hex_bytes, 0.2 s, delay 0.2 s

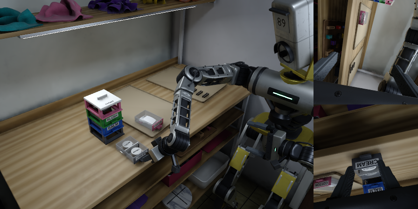R -20 676 690, -46 76 45, -70 0 -72, 48. L 375 592 711, -69 17 71, -12 -99 12, 110. Base. Camera 738, 0 53 85, 100 -1 0

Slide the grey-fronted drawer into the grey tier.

7FF7FF937813817817909800800800800800800000800800800
